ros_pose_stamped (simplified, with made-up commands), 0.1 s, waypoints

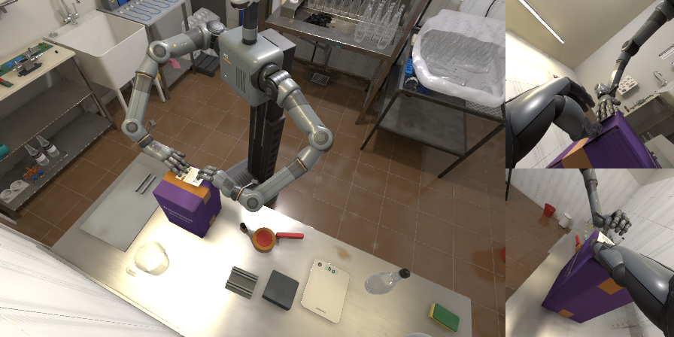R 563 118 271, -6 20 -98, -35 91 21, 28, tips 58 103 74, 33 143 96, 6 154 100, -22 143 98. L 488 303 341, 38 -78 -50, -21 45 -87, 35, tips 19 -19 124, 26 -70 125, 6 -71 125, -15 -71 121. Base. Camera 706 819 1195, -38 -42 -83, -78 62 4
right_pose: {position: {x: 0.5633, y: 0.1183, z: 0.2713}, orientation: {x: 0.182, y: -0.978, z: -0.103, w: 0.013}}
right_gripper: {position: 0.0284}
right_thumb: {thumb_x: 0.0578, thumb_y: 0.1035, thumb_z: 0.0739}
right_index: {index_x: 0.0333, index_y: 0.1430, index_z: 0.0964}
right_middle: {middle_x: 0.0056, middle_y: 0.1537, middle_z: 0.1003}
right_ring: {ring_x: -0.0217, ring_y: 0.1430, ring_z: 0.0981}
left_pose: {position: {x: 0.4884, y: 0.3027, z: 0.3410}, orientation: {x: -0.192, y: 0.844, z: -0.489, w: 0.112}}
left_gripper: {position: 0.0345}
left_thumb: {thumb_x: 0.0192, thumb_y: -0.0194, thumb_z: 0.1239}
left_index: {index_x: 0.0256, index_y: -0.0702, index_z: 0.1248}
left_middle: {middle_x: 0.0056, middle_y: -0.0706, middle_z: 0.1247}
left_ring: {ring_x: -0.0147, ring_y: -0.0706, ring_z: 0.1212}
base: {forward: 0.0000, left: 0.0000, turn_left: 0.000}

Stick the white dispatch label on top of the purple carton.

right_pose: {position: {x: 0.5648, y: 0.1150, z: 0.2581}, orientation: {x: 0.184, y: -0.980, z: -0.071, w: 0.015}}
right_gripper: {position: 0.0132}
right_thumb: {thumb_x: 0.0568, thumb_y: 0.1037, thumb_z: 0.0739}
right_index: {index_x: 0.0334, index_y: 0.1421, index_z: 0.0973}
right_middle: {middle_x: 0.0056, middle_y: 0.1380, middle_z: 0.1150}
right_ring: {ring_x: -0.0207, ring_y: 0.1381, ring_z: 0.1030}
left_pose: {position: {x: 0.4710, y: 0.3456, z: 0.3488}, orientation: {x: -0.193, y: 0.844, z: -0.487, w: 0.110}}
left_gripper: {position: 0.0409}
left_thumb: {thumb_x: 0.0168, thumb_y: -0.0116, thumb_z: 0.1239}
left_index: {index_x: 0.0255, index_y: -0.0728, index_z: 0.1248}
left_middle: {middle_x: 0.0056, middle_y: -0.0731, middle_z: 0.1247}
left_ring: {ring_x: -0.0146, ring_y: -0.0732, ring_z: 0.1212}
base: {forward: 0.0001, left: 0.0000, turn_left: 0.000}
